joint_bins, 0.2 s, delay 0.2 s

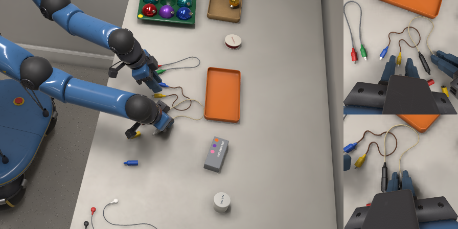R joints 7 64 33 33 -81 -67, 804 -189 19, 31 50 -81, 85 -52 0, 12. L joints -31 61 49 -21 -87 42, 743 -89 65, 49 13 -86, 25 -97 0, 26. Torso joints 467. Camera 950 -1210 1398, -8 60 -79, 97 22 7

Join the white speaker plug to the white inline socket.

128 128 128 128 128 128 65 129 128 128 130 128 128 85 128
